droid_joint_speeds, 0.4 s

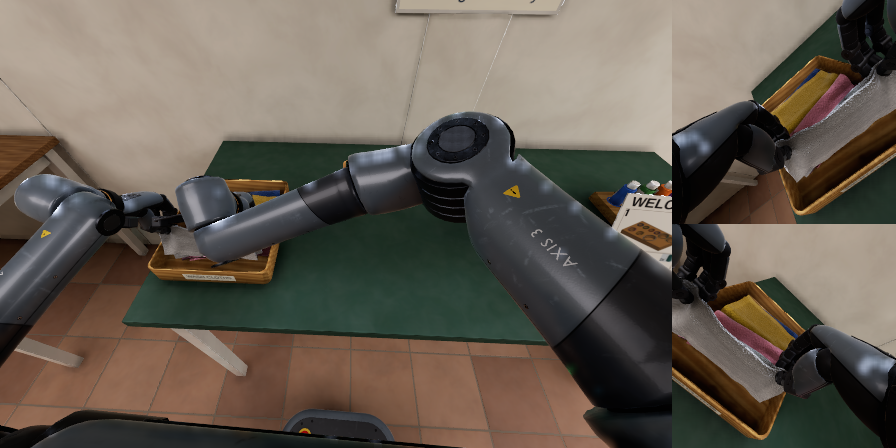R joints 99 3 -98 83 57 -68 105, 498 257 145, 0 1 -100, 99 15 0, 1, tips 18 43 121, 25 61 125, 6 60 125, -13 54 121. L joints -14 57 11 121 52 -66 14, 490 432 140, 0 0 -100, -100 6 0, 0, tips 18 -45 120, 25 -61 124, 6 -60 124, -13 -56 121. Torso joints 698. Base. Head 4 50. Camera 127 6 628, 64 5 -77, 7 -100 0

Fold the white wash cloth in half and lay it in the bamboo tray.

[-0.08, -0.08, -0.06, -0.13, -0.02, 0.03, -0.02, 1.00, 0.000, 0.000, 0.000, 0.000, 0.000, 0.000, 0.000, 0.000, 0.000, 0.000, 0.000, 0.000, 0.05, -0.03, -0.13, -0.09, -0.06, 0.07, -0.02, 1.00, 0.000, 0.000, 0.000, 0.000, 0.000, 0.000, 0.000, 0.000, 0.000, 0.000, 0.000, 0.000, 0.000, 0.000, 0.000, 0.000, 0.00, 0.00]
